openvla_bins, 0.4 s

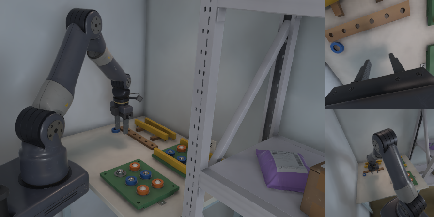R -185 92 1404, -4 93 36, 65 29 -70, 52. Base. Camera 1481, 5 -93 -36

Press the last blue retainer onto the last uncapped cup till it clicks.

103 103 197 128 128 128 120 128 128 128
